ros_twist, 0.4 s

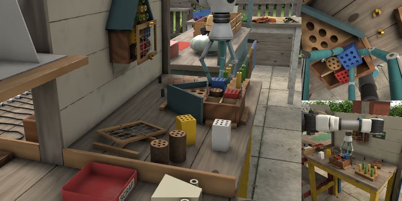R 381 -341 958, 1 6 -100, -100 -6 -2, 41, tips 0 -29 198, 18 11 198, -27 16 199. Base. Camera 738 821 1310, -9 -94 -34, -99 10 -2

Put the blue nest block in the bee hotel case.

twist: {linear: {x: 0.002, y: 0.000, z: -0.024}, angular: {x: 0.00, y: 0.00, z: 0.00}}
gripper: {position: 0.027}
thumb: {thumb_x: 0.000, thumb_y: 0.000, thumb_z: 0.000}
index: {index_x: 0.000, index_y: 0.000, index_z: 0.000}
middle: {middle_x: 0.000, middle_y: 0.000, middle_z: 0.000}
cmd_vel: {linear: {x: 0.000, y: 0.000}, angular: {z: 0.000}}
